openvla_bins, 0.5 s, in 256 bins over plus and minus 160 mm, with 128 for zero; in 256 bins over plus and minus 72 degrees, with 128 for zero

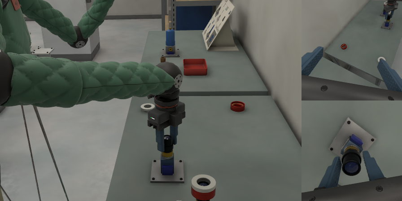R 49 127 1080, 3 91 42, 71 -32 63, 44. L 0 -497 1581, 51 73 -46, -85 51 -13, 110. Camera 672, -3 -91 -42

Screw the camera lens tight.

128 128 128 127 90 110 65 128 128 128 128 128 128 255
